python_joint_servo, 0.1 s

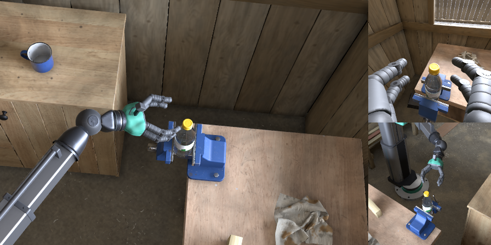R joints 29 144 160 -61 -45 159, 811 -600 1204, 31 -89 -34, -94 -33 0, 79, tips 18 -48 147, 18 48 147, -18 48 147, -18 -48 147. Torso joints 958. Camera 121 -580 2679, 42 -4 -91, 7 -99 7
arm.servo_j([0.510, 0.144, 0.160, -1.068, -0.787, 2.768])
arm.gripper.move(0.079)
arm.move_thumb(0.018, -0.048, 0.147)
arm.move_index(0.018, 0.048, 0.147)
arm.move_middle(-0.018, 0.048, 0.147)
arm.move_ring(-0.018, -0.048, 0.147)
torso.move(0.958)

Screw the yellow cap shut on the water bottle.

arm.servo_j([0.498, 0.125, 0.141, -1.075, -0.689, 2.748])
arm.gripper.move(0.080)
arm.move_thumb(0.018, -0.047, 0.146)
arm.move_middle(-0.018, 0.049, 0.146)
arm.move_ring(-0.018, -0.048, 0.146)
